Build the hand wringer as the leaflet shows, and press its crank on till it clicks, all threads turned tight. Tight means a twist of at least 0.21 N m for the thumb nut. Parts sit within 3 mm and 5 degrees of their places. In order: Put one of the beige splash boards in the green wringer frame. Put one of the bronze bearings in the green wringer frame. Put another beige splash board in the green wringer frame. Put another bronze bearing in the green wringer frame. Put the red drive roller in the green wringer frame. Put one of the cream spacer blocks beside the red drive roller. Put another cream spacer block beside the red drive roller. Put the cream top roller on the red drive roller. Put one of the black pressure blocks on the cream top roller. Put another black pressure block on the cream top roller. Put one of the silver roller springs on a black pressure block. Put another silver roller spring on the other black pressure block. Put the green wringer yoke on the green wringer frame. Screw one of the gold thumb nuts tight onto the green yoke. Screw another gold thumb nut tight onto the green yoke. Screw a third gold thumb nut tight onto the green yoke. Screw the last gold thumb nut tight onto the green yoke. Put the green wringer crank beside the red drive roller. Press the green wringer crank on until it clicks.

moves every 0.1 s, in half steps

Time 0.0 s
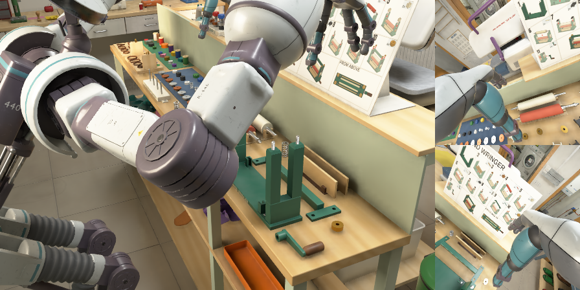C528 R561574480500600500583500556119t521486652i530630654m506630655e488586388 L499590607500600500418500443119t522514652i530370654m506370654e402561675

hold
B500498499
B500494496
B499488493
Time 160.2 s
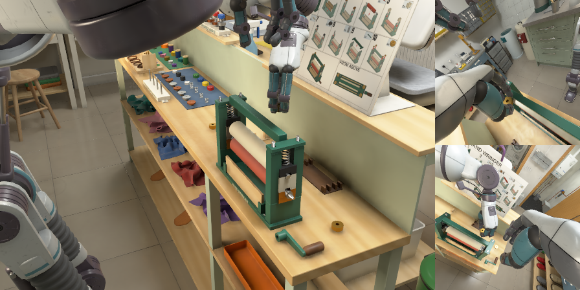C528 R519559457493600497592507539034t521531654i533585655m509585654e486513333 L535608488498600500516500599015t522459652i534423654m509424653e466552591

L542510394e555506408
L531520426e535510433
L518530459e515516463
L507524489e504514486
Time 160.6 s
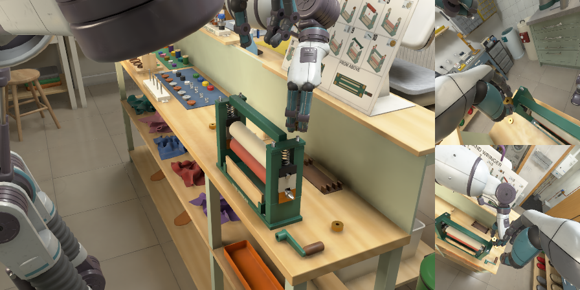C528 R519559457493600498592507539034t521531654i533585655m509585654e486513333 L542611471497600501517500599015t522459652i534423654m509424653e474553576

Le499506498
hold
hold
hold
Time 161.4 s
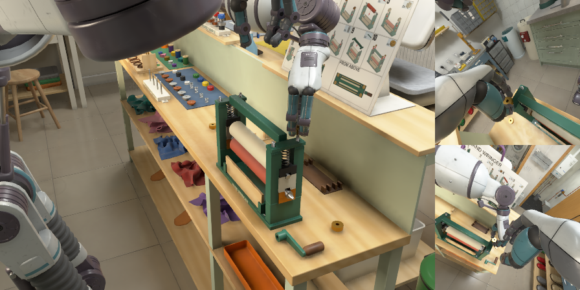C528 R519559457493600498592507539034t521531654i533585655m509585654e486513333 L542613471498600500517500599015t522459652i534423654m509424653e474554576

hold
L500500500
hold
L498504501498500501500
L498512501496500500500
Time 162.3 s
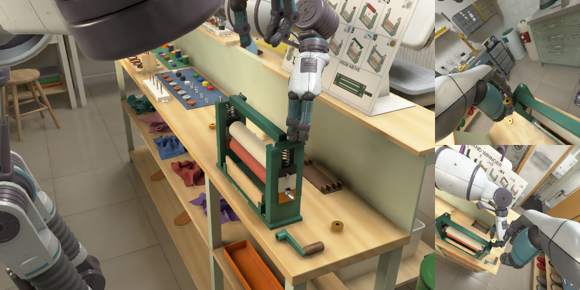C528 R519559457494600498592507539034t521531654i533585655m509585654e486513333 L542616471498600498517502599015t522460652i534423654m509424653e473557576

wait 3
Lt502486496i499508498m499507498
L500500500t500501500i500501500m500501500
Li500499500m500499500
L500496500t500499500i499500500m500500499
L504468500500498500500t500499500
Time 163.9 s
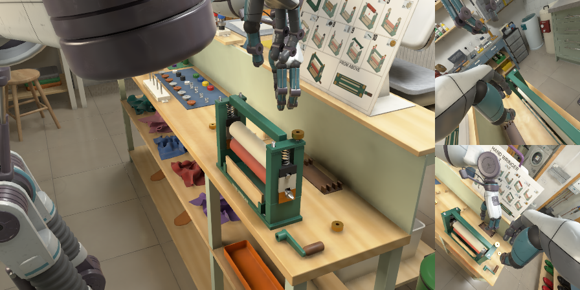C528 R526571461496600497577506563033t521531654i533585655m509585654e486518332 L536610506500600499484501599039t522471653i534412655m510412654e452551607

R560600523505444497500 L467526633500476500500t500501500e403502584
R556606528504446495500 L462532633501476502500e401504577
R552608530504448495500 L460538633501474502500e397506570
R543604526505456497500 L455544629501474502500e396506563
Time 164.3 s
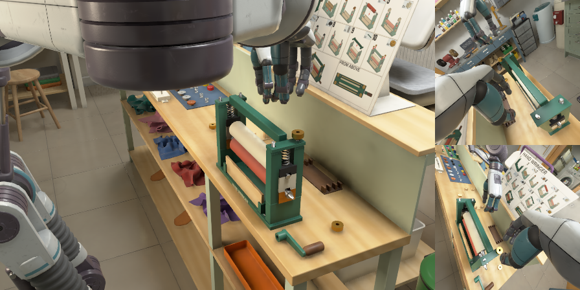C528 R537592466499600497547503588033t521531654i533584655m509585654e491522337 L528617533500600499467501594040t522472653i534412655m510412654e432552623

R534594519505464497500 L452550623500476500500m499499500e394508557
R520574511503476498500 L445560616502476499500e394512548
R510550506 L442564611502476499500e394510541
R501524502502498499500 L437566606500476500500e397508535
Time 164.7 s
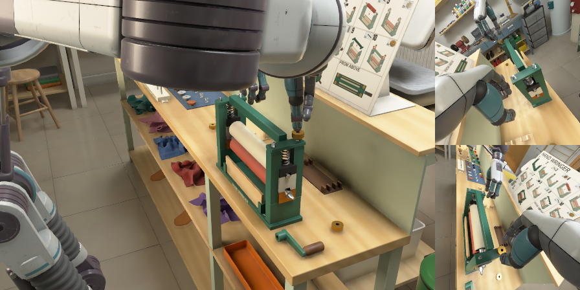C528 R543607469500600499531501595033t521531654i533584655m509585654e497525342 L517628558501600500451501587040t522472653i534412655m509411654e409554633

L433576604501478502500e402510530
L435576603503478501500e405510523
L438572604502478499500e407506520
L438574604500478500500e411504515
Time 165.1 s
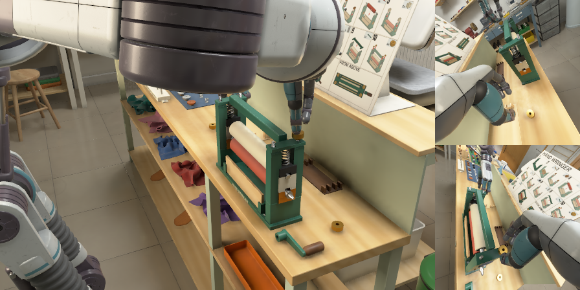C528 R542609469500600500531500595033t521531654i533584655m509585654e497526342 L505641576500600500439500579040t522472653i534412655m509411654e389556638

L435576603500478500500e418506511
L441570597502478499500e427504506
L446570585502480499500e441504502
L464564558502488499500
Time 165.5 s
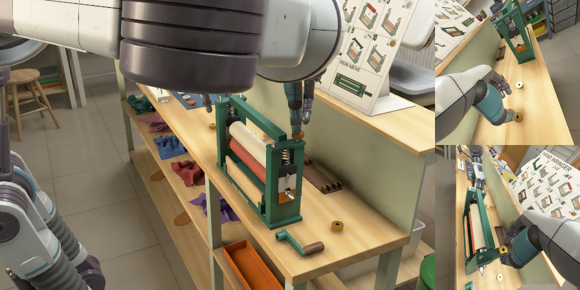C528 R542609469500600500531500595033t521531654i533584655m509585654e497526342 L491658598501600500426500568040t522472653i534412655m509411654e374557639

L481554530501494502500
L495532507501498502500
hold
hold
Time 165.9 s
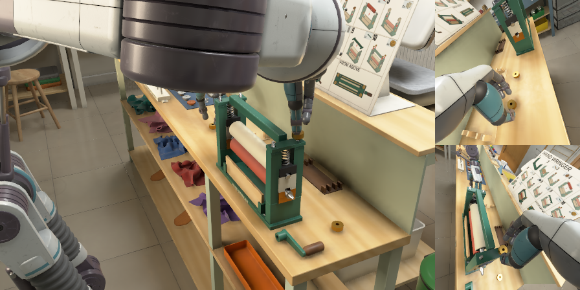C528 R542609469500600500531500595033t521531654i533584655m509585654e497526342 L488665602500600500424500565040t522472653i534412655m509411654e373559639

hold
hold
hold
R501502502
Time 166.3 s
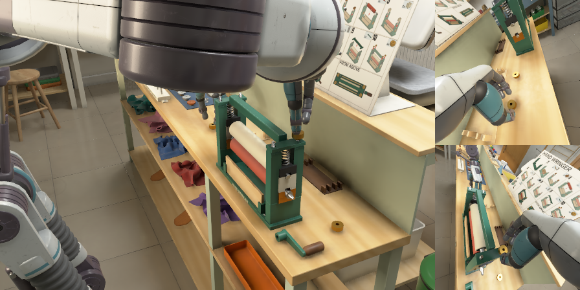C528 R542609469500600500531500595033t521531654i533584655m509585654e497526342 L488665602500600501424500565040t522472653i534412655m509411654e373559639

hold
hold
R498498501
hold
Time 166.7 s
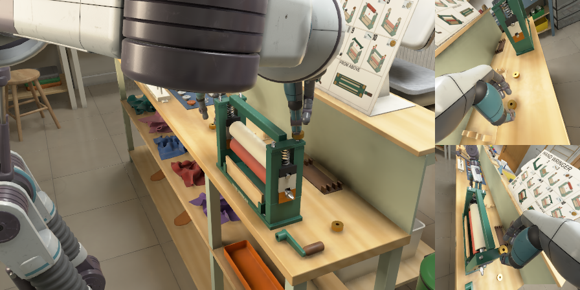C528 R542609469500600500531500595033t521531654i533584655m509585654e497526342 L488665602500600501424500565040t522472653i534412655m509411654e373559639

hold
R500514500 L501510502
R501526497 L501518502t500499500i500502500m500501500
R501532497500498500500 L500522500i500501500m501500500
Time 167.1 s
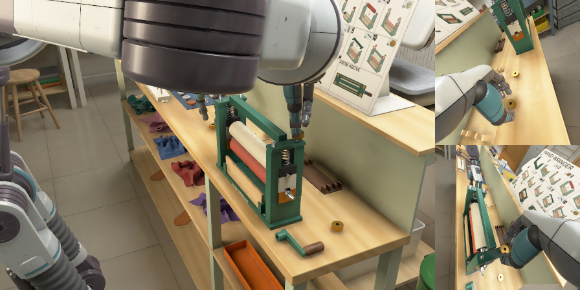C528 R542611469500600500531500595033t521531654i533584655m509585654e497526342 L488667602500600501424500565040t522472653i534412655m509411654e374560639

R501526502 L502518499t500496500i500502500m500502500
R504516514 L502516499t500498500i500502500m500502500
R505506527 L500516500t500496500i500506500m500506500
R488500535 Lt499494500i500508500m500508500
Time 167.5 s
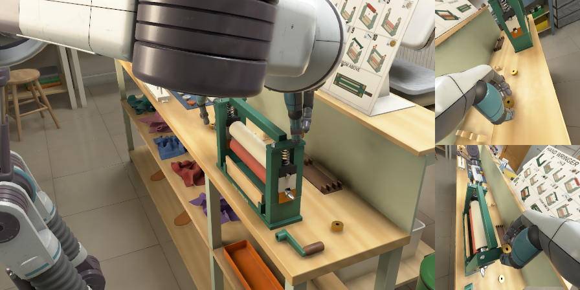C528 R543615471500600500530500595037t520528654i533584655m509585654e500527345 L489670602500600501424500566034t522469653i534415655m509414654e375562638

R468500528t501504499 Lt499490500i500505500m500510500
R461500493t502509499 Li500505500m500505500
R474500452t502509498 Lt500498500i500504500m500504500
R503500442t501503499 L499500498t500501500i500502500m500500499
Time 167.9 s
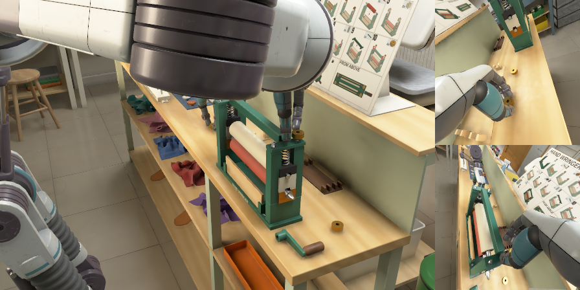C528 R537615471501600500530500595032t522532653i533584655m509585654e497528342 L489671603500600501424500565020t521462653i534421655m509422655e375562638

R530500459t500499500e483496482 Lt501497499i499503499m500502499
R548502479 Lt501494498
R551504488m499490498 Lt501492498i499504499m500503500
R536504502i499496499m500492498 Lt501494499
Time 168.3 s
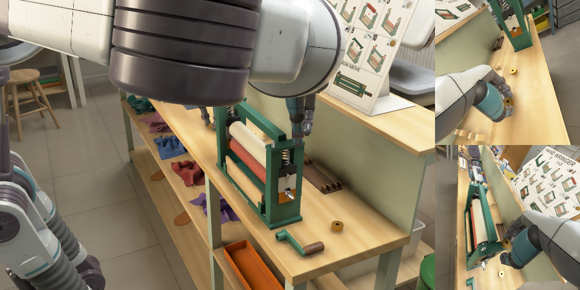C528 R544615466500600500529500596036t522531653i535590656m509585655e495528340 L488671602500600501424500565019t521462653i534422655m509423654e374562638

R515502514499502498500i499493498m500499499
R502500515m500501500 Lt501493499i500505499m500503499
R498498508i500496499 Lt501494499i500504499m500502499
Ri500500501
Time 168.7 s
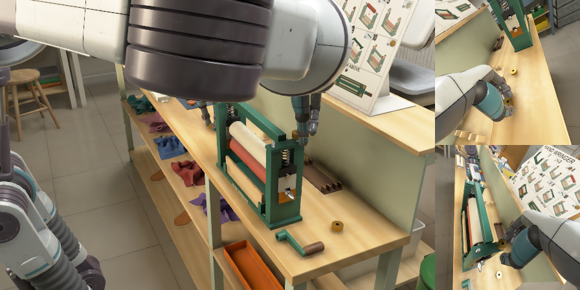C528 R546615467501600500530500595032t522531653i534583654m509584654e498528342 L489671602500600501424500566018t521462653i534422655m509424654e375562638

Rm500501500
Ri500502500
hold
R508500509 L501484497
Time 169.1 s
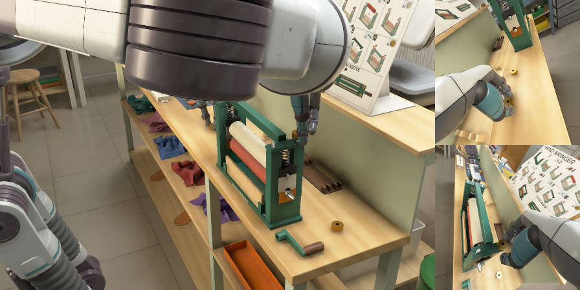C528 R546615468501600500530500595033t522531653i534585654m509585654e498528343 L488670602500600501424500566018t521462653i534422655m509424654e375562638

R521500527 L501454495
R510500533 L513424479e496466509
R480502521e509494511 L527408452500498500500e510464508
R453502514 L538400427t501492498i499505499m500503499e525468506
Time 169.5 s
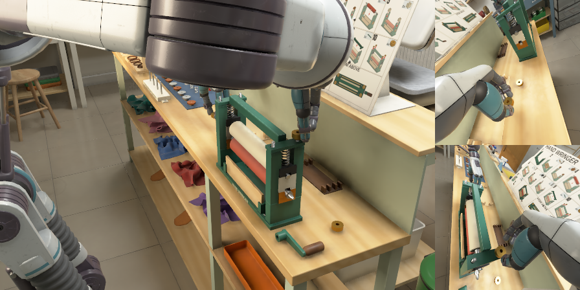C528 R546615473501600499530500595037t515527653i534585654m509585654e501527346 L492655596500600501424500565018t521462653i534422655m509424654e374556640

R444500519t505504500 L541394416501498502500t501491498
R446500506t509507500 L540396414501498502500t501490497i499505498
R460498472t509512499 L544398416t501489497i499507498m500505499
R488500449t504507499 L544400416500496500500
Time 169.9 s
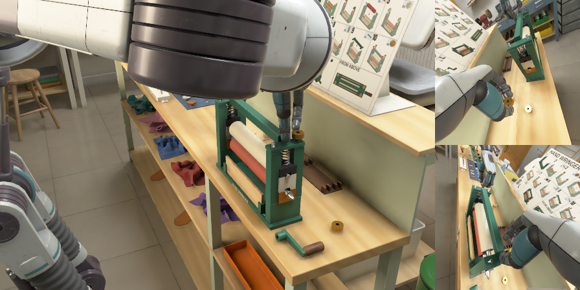C528 R537615470502600500530500595032t523533653i534585654m509585654e498528343 L501634579500600502423499564017t521461653i534423655m509424655e382552640

R520502451t500501500 L542400410e561474494
R542500469t498498500 L540404402501494502500e569474492
R552502479m500494499 L538414394499494503500e576478488
R544506495m500492498 L529434388499492503500e578488482
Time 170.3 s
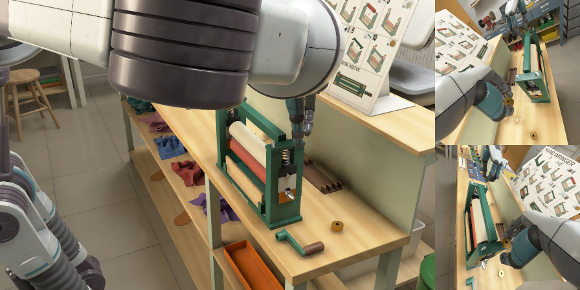C528 R544615465501600500530499595037t522532653i535591655m509586654e495528340 L509616558498600502420498560017t521461653i534423655m509424655e396547638

R525504511i498493499 L521444386500492500500e577492478
R506500518i499492499m500499500 L514466401500492500500e568500478
R497500511i499495500m500501501 L503498431e548510483
R498498504500500500500i500499500 L500512465499498498500
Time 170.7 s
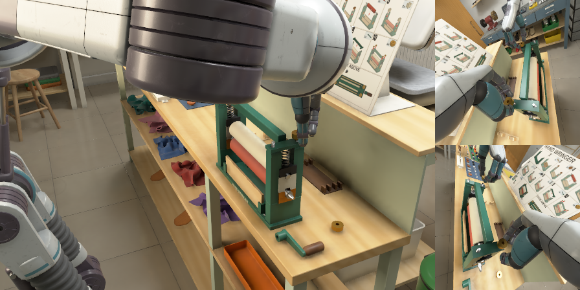C528 R546615467501600500530500595032t522531653i533583654m509584655e498528342 L512611540498600502418497557017t521461653i534423655m509424655e410547634

Ri500501500 L500508488
hold
L500502500500500500500
hold
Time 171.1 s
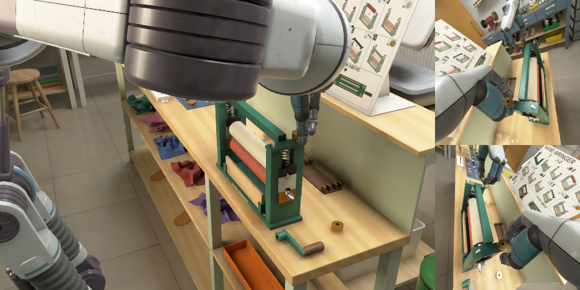C528 R546615468501600500530500595033t522531653i533584654m509584655e498528343 L512612540499600502417498556017t521461653i534423655m509424655e411548634

hold
R514500520 L500508500499500498500
R520500534e531490533 L499516503
R498502532 L499520503497500499500
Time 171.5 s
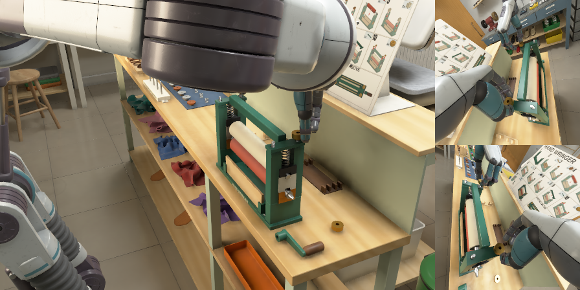C528 R548615472501600500530500595034t522531653i533584654m509584655e501527346 L512614540499600502417499556017t521461653i534423655m509424655e410549634

R468502516 L502516503
R446500515t501502500 L500508500
R442500520t506504501
R459500501t510509500
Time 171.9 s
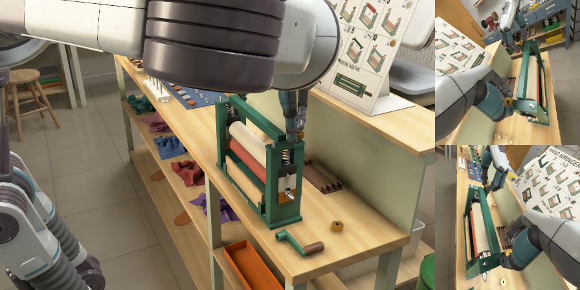C528 R539615474501600500530500595038t520526654i533584654m509585655e501527346 L512615540500600501417499556017t521462653i534424655m509425655e410550634

R486500476t507511499
R499500470t502504499
R501500481t499500500
R500500496t498498500
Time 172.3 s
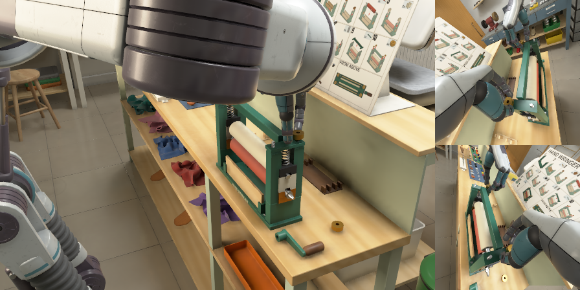C528 R538615470501600500530500595031t523533653i533584654m509584655e497528342 L512615540500600501417499556017t521461653i534423655m509425655e410550634

hold
R498500501 Lt501492498i499505498m500503498
R492500491 Lt500498500i500502500m500501500
R489500481 Lt500501500i500499500m500499500
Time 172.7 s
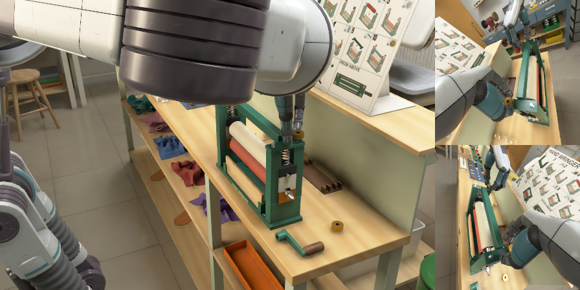C528 R537615469501600500530500595033t522531653i533584654m509586655e497528341 L512615540500600501417499556018t521462653i535423655m509424655e410550634

R506500475e485496486
R530500476e493496495 L497500499500498500500t500501500m500499500
R548502479m499493498e501494502 L487500505500484500500i500499500m500499500
R551504488m499491497 L474502506499472498500t500503500i500497500m500497500
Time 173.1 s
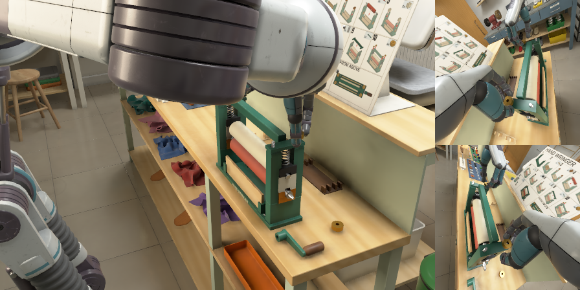C528 R543615466501600500530499595036t522531653i535590655m509586655e495527340 L511615540500600500414500550024t521463653i535418656m509419656e409550634

R546504519m499494498 L470502488499476498500t500507500i499494499m500493499
R531502549i499493499m500499500 L478502467t500505500m500496498
R495498547m500502501 L509504453i498498499
R463498524i500499500 L540502462i499500500m500504497
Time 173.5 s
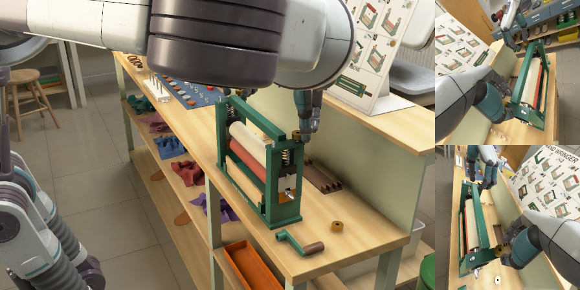C528 R547615472501600499530500595035t517529653i534584654m509584654e501527347 L510616534500600500410501544035t521469653i534414654m509413654e410553633

R446498515i500501500 L544498495m500503499
R443500517t507504500e500496500 L527496530m500502500
R454498492t509508500 L524498553i500501500m500501501e487482510
R472498461t507510500 L527500558t494496499
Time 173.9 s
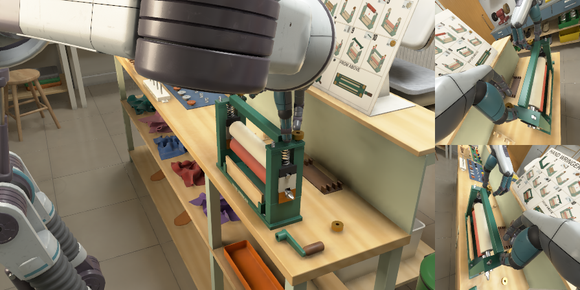C528 R537615471501600500530500595034t522531653i534585654m509585655e500527345 L516615539500600500410500544041t528477654i533415654m509415654e413552632

R506502450t501503500 L501498553502500499500t490492499
R533506462t499500500 L462502529t493490498
R549506473t498498500i500499500m500496499 L447504501t499498500
R550502487m500493498 L459500473t501501500
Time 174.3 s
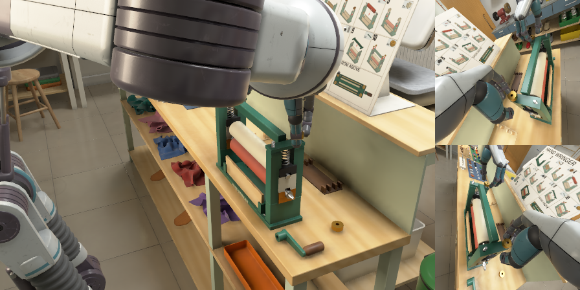C528 R543615466501600500530500595036t522532653i535591655m509586655e495528340 L510615544501600501410500543035t519467653i533408655m509415654e406551635

R544500520t499499500i499495500m500495498 L468500454t502502500
R533502548i498492499m500499500e545488550 L481502448t502501500i500509499
R497500546m500501501e532488535 L513502451i500507499m501505499
R464498526i500499500 L542502461i500502500m501507499
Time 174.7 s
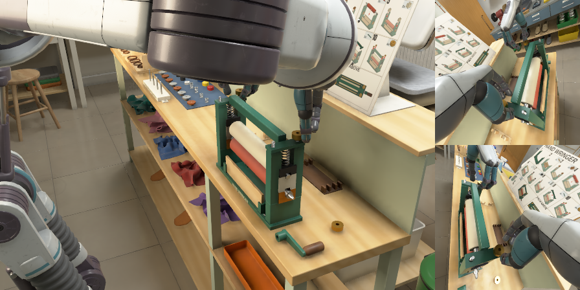C528 R547616472501600500530500595034t518529653i533583654m509584655e501526347 L511616534500600501410500544032t521469653i534417654m509414655e410553633

R445500516i500501500 L543500494i500499500
R443498517t507503500 L529496529m500501500e498486504
R454498492t509508500i500501500 L523496551m499499500
R471500459t507510499 L525498559t494496499
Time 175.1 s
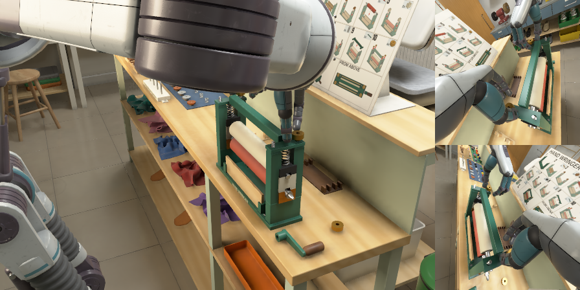C528 R537615472501600500530500595034t522531653i533584654m509585655e500526345 L516615539500600501410500544041t529477654i534415655m509416655e414552632

R505504449t501503499 L498502552t489492499m500499500
R533504462t499500500 L464502533t492490498
R550504475m499496499 L449502500t499498500
R551502488m499493498 L459498473t502501500
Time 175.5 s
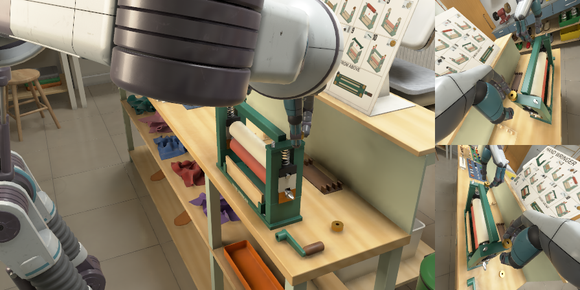C528 R543616466501600500530500595036t522532653i535590655m509586655e495528340 L510615544501600501410500543035t519467653i534408656m509415655e405551635

R546500519m499494498e534486534 L470500453
R533500548i499493499m500499499e545486550 L481502448i500510499e524506490
R499498545t499500500m500501500e531492533 L512504449i500508499m500505499e547506482
R464498526i500499500e504498507 L542500461i500502499m500507498e559504475
